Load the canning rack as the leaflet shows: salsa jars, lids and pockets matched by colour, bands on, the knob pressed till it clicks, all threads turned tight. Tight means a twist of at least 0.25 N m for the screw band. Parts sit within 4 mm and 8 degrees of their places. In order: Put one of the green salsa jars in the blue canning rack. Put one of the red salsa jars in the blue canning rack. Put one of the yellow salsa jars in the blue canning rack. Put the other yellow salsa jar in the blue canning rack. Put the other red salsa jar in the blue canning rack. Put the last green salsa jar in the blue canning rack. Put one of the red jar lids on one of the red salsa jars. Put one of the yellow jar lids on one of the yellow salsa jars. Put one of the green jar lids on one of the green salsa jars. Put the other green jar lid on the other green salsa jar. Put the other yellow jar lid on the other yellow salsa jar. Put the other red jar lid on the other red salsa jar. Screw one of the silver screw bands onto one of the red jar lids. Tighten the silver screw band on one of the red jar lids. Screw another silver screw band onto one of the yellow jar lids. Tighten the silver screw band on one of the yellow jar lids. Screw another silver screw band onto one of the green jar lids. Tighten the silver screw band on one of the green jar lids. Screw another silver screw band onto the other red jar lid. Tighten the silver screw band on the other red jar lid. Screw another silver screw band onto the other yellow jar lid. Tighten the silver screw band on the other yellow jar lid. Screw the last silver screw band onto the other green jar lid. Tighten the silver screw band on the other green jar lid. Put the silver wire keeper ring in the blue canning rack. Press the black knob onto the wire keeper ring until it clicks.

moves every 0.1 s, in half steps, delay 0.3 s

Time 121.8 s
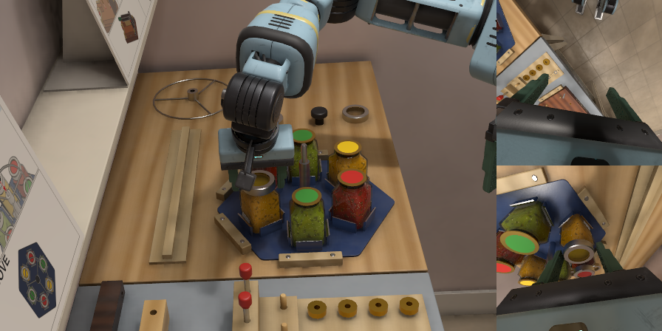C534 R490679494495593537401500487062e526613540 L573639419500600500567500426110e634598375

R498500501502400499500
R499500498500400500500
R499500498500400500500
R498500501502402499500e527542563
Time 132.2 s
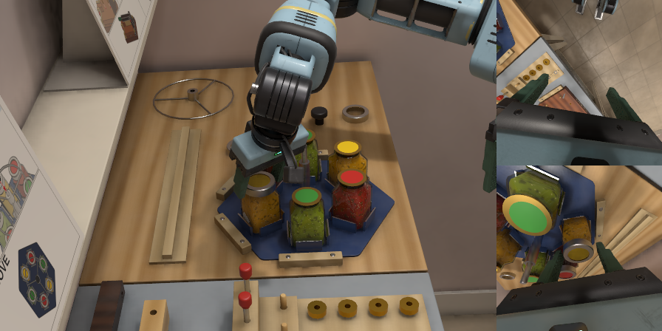C534 R490679493479593532417500445063e527614547 L573639419500600500567500426110e634598375

R503458512497490499505
R507438531495476496500
R512436554493460493500
R519454576492444491500
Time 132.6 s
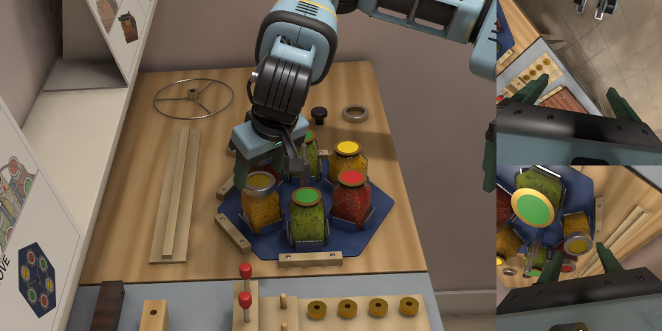C534 R491673494479593531418500443063e528613547 L573639419500600500567500426110e634598375

R523478590492432486500
R526498595492426484500
R524512596495426484500
R524524596498426482500
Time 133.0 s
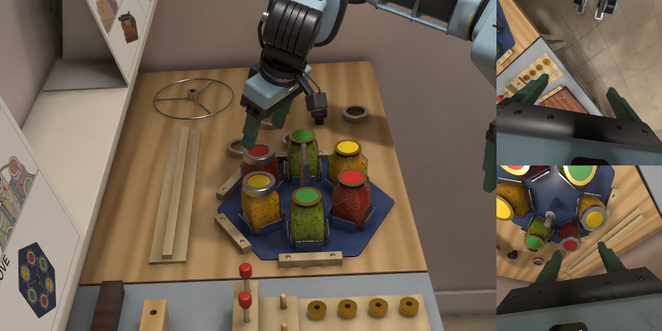C534 R494662507476596517442500418068e535617565 L573639419500600500567500426110e634598375

R526536595500426481500e556588545
R525544593503428482500e557568538
R524552588507430484500e557542535
R521560583507432484500e557518535
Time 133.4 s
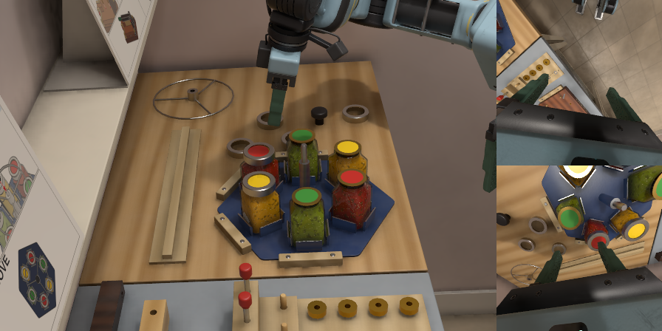C534 R500665527483599500496499400068e548640583 L573639419500600500567500426110e634599375

R519568573506440487500e558500537
R516572560506452491500e548496529
R510562543506468494500e532498518
R504546521503484498500
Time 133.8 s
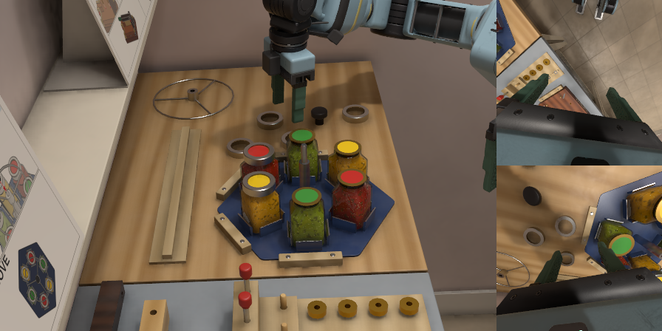C534 R506678546496600497547499412068e562650591 L573639419500600500567500426110e634598375

R501526506502494499500
R500510500
hold
hold
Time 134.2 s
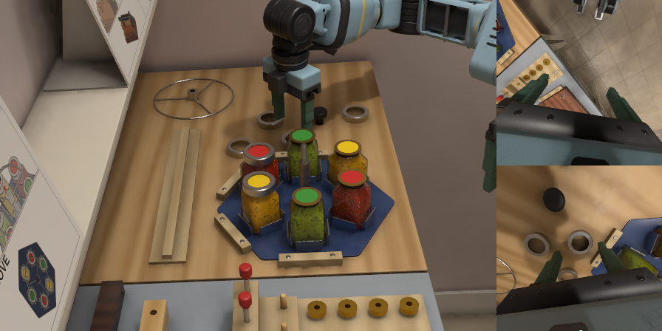C534 R508690554500600500564500423068e570650596 L573639419500600500567500426110e634599375

R502512499
R503526498
R503534498
R502534499
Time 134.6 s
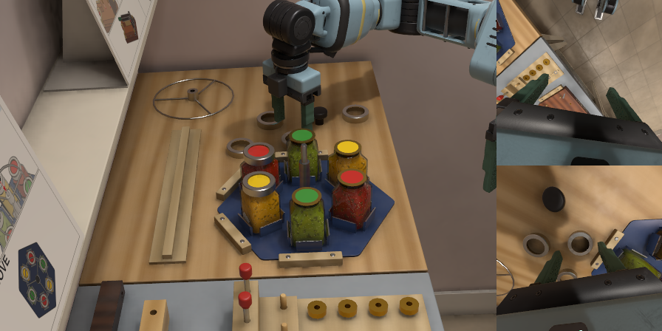C534 R508690554500600500564500423068e570650596 L573639419500600500567500426110e634599375

R500524500
R498514501500500500476
hold
hold
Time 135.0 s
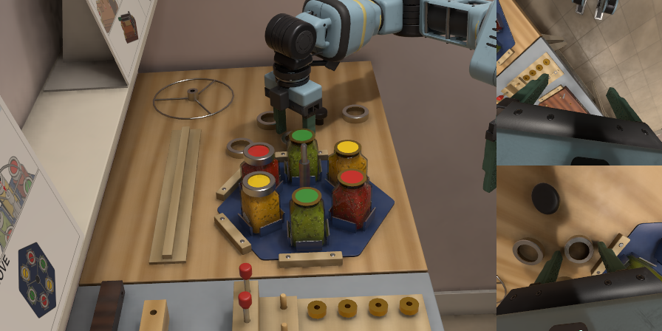C534 R508698553501600500564500423068e571651596 L573639419500600500567500426110e634599375

hold
R500496500
R502482499
R502462499
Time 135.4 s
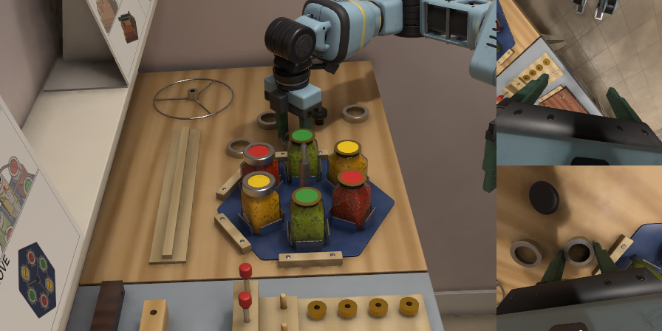C534 R508699554501600500564500423053e571652596 L573639419500600500567500426110e634599375

R500434496500494500500
R500412486500482500500e478472495
R502410468500458500500e470456493
R503418451500434500500
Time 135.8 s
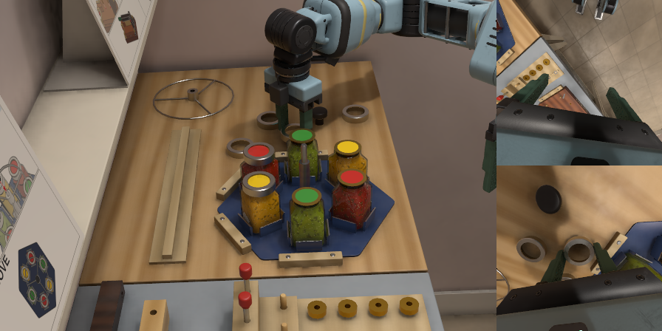C534 R508693554500600500564500423053e571651596 L573639419500600500567500426110e634599375

R502436442500422500500
R501450441500418500500
R502464442500418500500
R504470441500416500500
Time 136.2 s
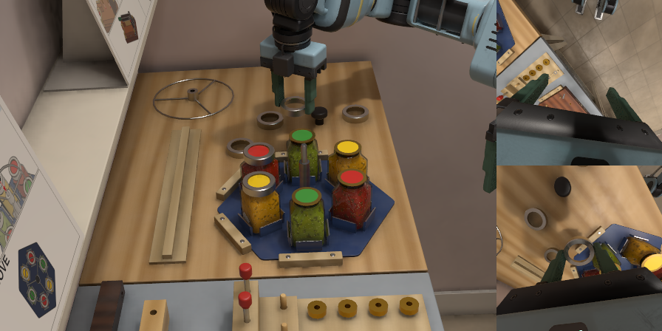C534 R509673546500600500588500453053e564645594 L573639419500600500567500426110e634599375

R502476440499416498500
R502480440499416498500
R501482441500416500500
R504486441500416500500
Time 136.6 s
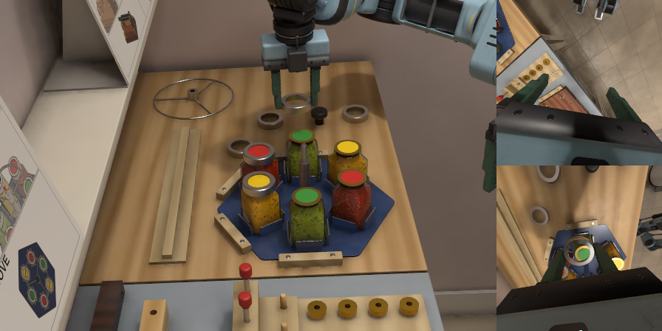C534 R509666533500600500599500516053e555640588 L573639419500600500567500426110e634599375

R504488441500416500500
R502492440500416500500
R501494441498416501500
R502496442497416499500
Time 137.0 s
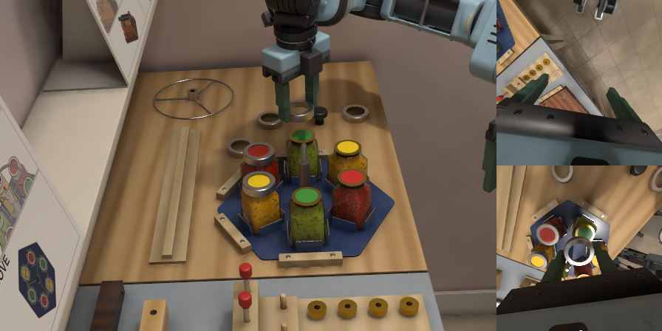C534 R509662519500600500569500572053e547634582 L573639419500600500567500426110e634599375

R504500441500416500500
R504502441500418500500
R504506441500416500500e473486460
R501510441500416500500
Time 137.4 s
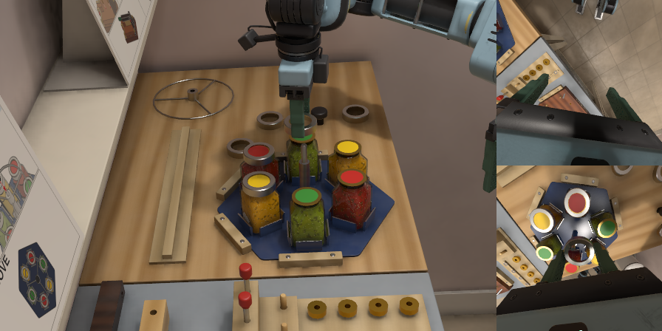C534 R509661506500600500511500599053e540628574 L573639419500600500567500426110e634599375

R501518441500416500500
R502522442497416499500
R502534447497424499500
R502542454500436500500
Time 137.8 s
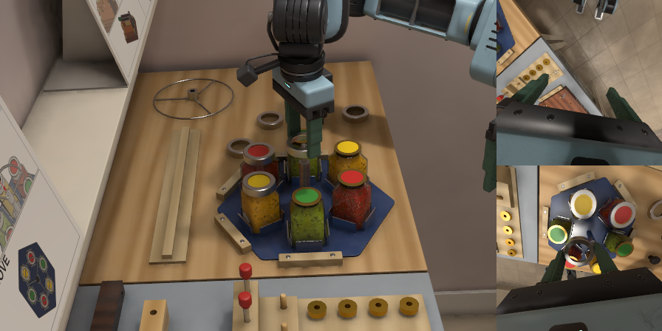C534 R510662493500600501449499586053e534624565 L573639419500600500567500426110e634598375

R502538473500460500500
R501526490498484501500
hold
R500504500
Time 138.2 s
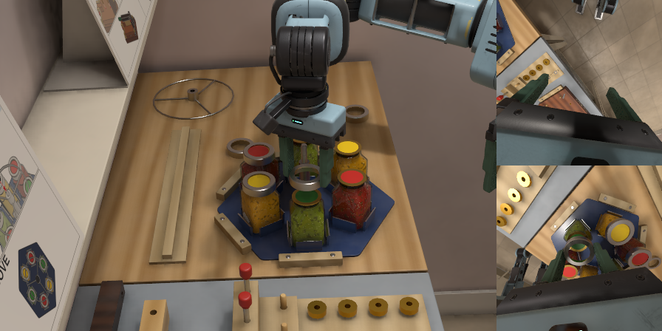C534 R510670482500600501413500549053e529622556 L573639419500600500567500426110e634599375

R500500500500500500500
hold
R500502500
R498514501
R498524501
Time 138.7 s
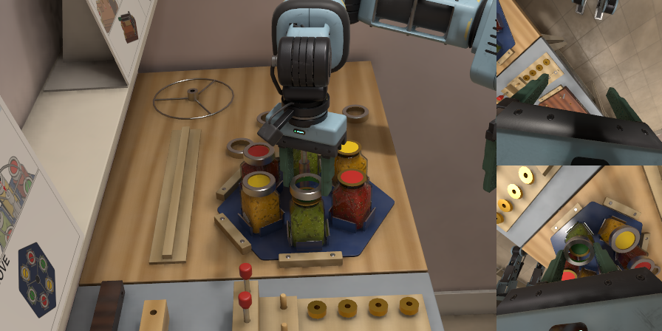C534 R510673482500600500411500545053e529623556 L573639419500600500567500426110e634598375

R498522501
R500514500500508500500
R500508500500548500500e498508497
R500504500500592500500e498508497
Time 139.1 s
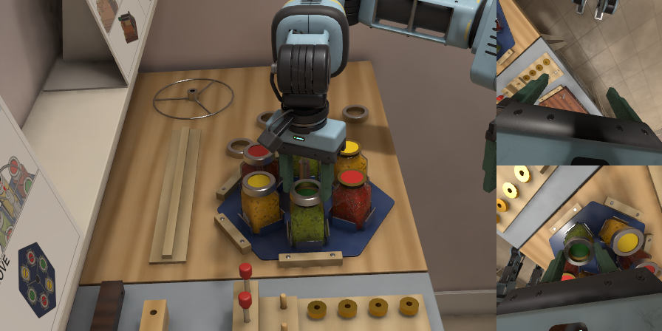C534 R510676482500600500411500545053e529623556 L573639419500600500567500426110e634599375

R500502500500612500500
R499502498500616500500
R499502498500616500500
R499502498500616500500e499500498
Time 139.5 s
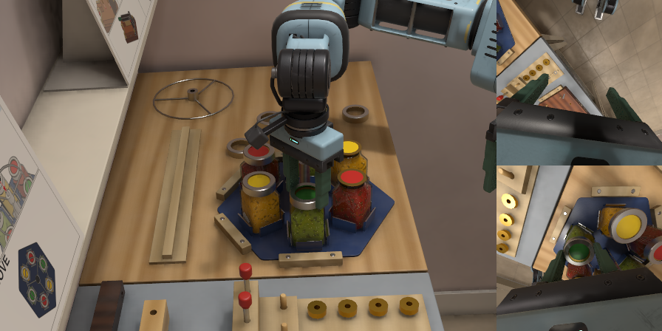C534 R510677482500600500441500581053e529625556 L573639419500600500567500426110e634599375

R499502498500614500500
R500502500500616500500
R500502500500614500500e499502498
R499502498500614500500
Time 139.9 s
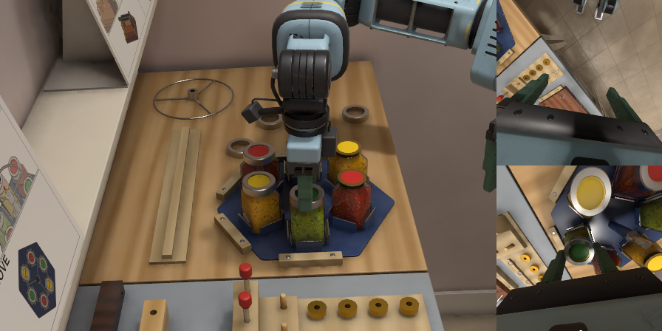C534 R510678482500600500525500597053e529624556 L573639419500600500567500426110e634599375

R499502498500614500500
R499502498500616500500
R498502501500616500500e500500500
R498502501500616500500
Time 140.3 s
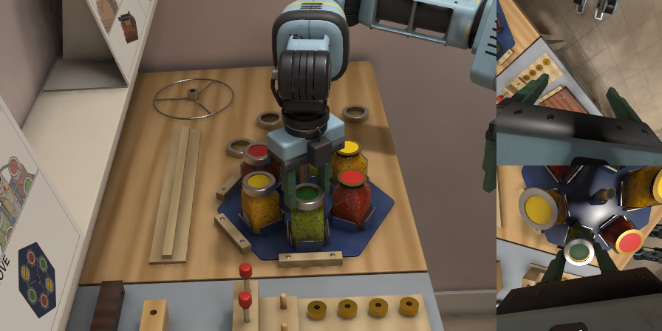C534 R510678482500600500590500543053e529624556 L573639419500600500567500426110e634599375

R500502500500614500500
R500502500500614500500e499502498
R500502500500616500500
R497502499500616500500
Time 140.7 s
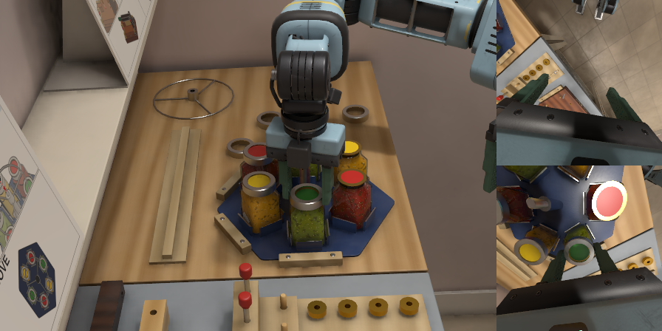C534 R510678482500600500591500458053e529623555 L573639419500600500567500426110e634599375

R499502498500616500500e500500500
R500502500500616500500
R500502500500614500500
R500502500500614500500e500500500
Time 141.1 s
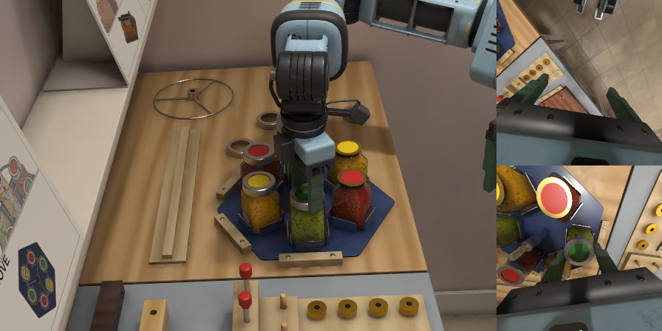C534 R510678482501600500525500403053e529622555 L573639419500600500567500426110e634599375

R499502498500616500500
R499502498498612501500
R500502500499598503500e500502500
R499502498500580500500
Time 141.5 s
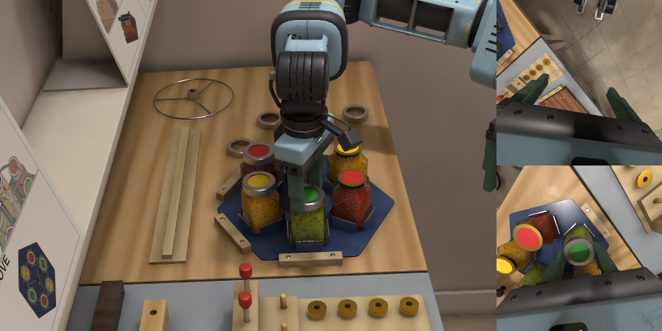C534 R510678482501600500441501419053e529622556 L573639419500600500567500426110e634599375

R499502498500558500500
R499502498501540502510
R499502498498522501509
hold
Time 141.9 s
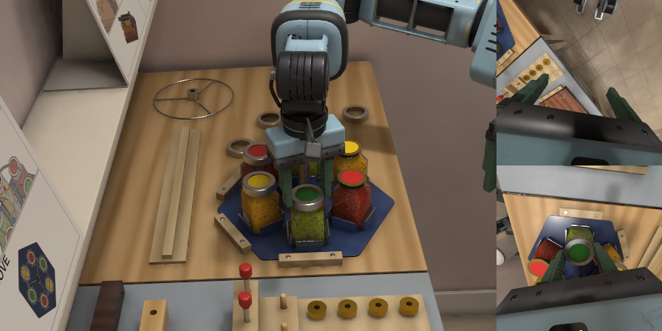C534 R510678482501600500403501475053e529622556 L573639419500600500567500426110e634599375

R501500502500500500500
R501498502500492500500
R500498500500456500500
R500498500500420500500
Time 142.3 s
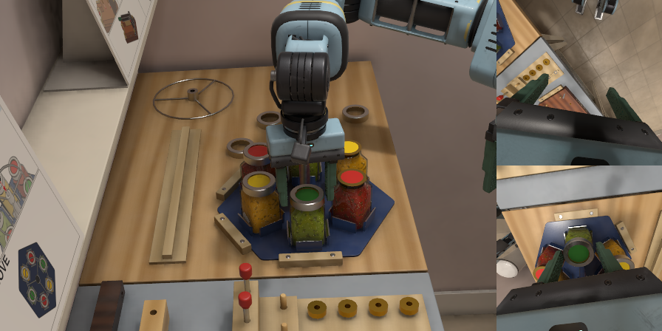C534 R510679482500600499401500489062e529622556 L573639419500600500567500426110e634599375

R500500500500402500500e498506497
R500500500500398500500
R498500501500400500500
R499500498500400500500
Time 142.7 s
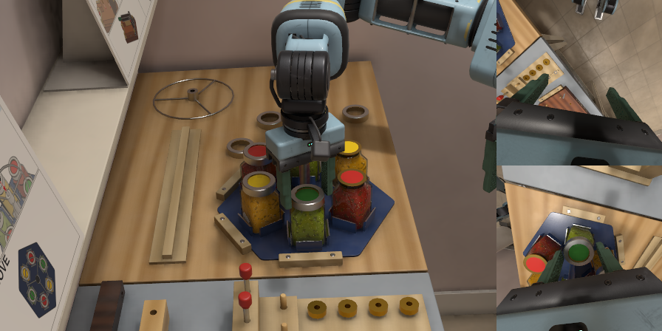C534 R510678482500600499414500450062e529621556 L573639419500600500567500426110e634599375

R499500498500398500500e498504497
R500500500500398500500
R500502500500400500500
R500500500500400500500
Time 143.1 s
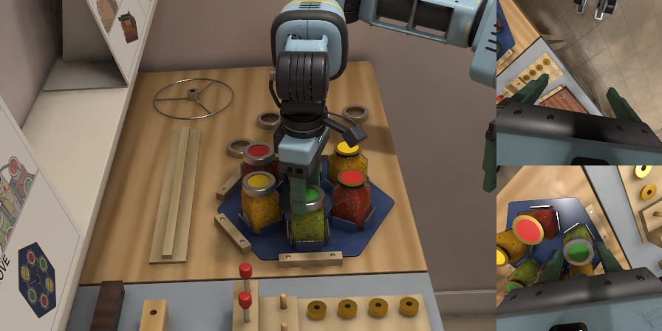C534 R510678482501600500474500404062e529622556 L573639419500600500567500426110e634599375

R500500500500400500500e498506497
R500500500500400500500
R500500500500398500500
R500500500500406500500
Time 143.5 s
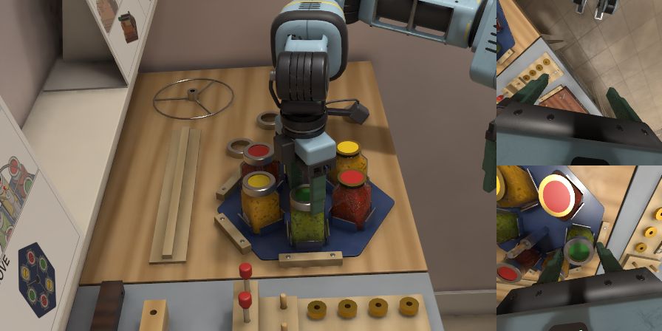C534 R510678482501600500549500413062e529622556 L573639419500600500567500426110e634599375

R502500499500442500500
R500500500501480502500
R500500500
R500500500500500500500
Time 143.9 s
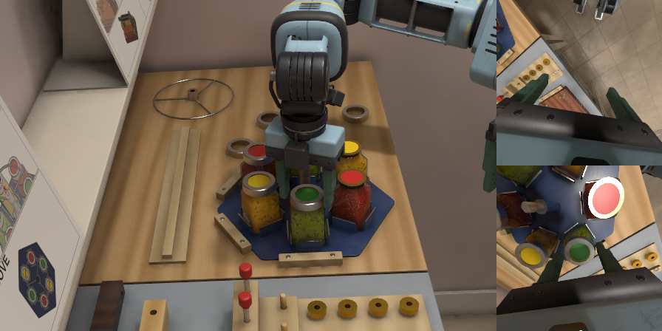C534 R510678482501600500594499465062e529623555 L573639419500600500567500426110e634599375

hold
hold
R500500500500500500486
hold
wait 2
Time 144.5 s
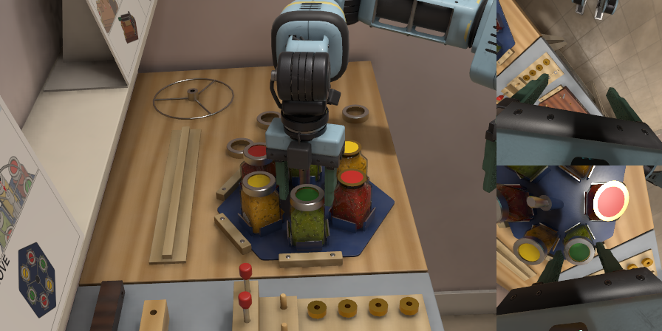C534 R510678482500600500595500469062e529622555 L573639419500600500567500426110e634599375

R500500500500508500500
R500500500500548500493e498506497
R500500500500592500500
R500500500500610500500
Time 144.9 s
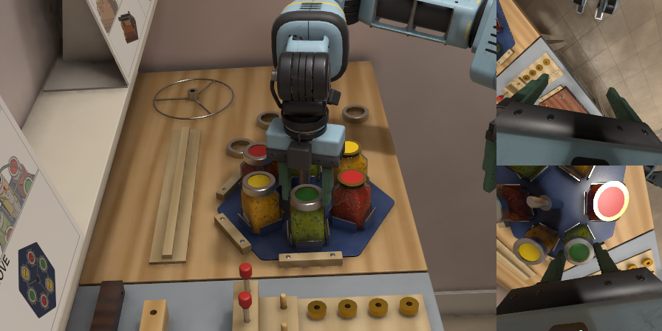C534 R510678482500600500595500468053e529622555 L573639419500600500567500426110e634599375

R500500500500612500500
R500500500499614498500e500502500
R500500500500614500500
R500500500498614501500
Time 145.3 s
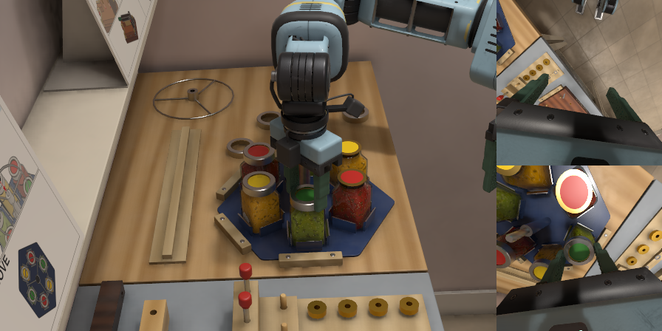C534 R510678482500600501554501416053e529622555 L573639419500600500567500426110e634599375

R500500500498614501500e500502500
R500500500500614500500
R499500498498612501500
R499500498498598501500
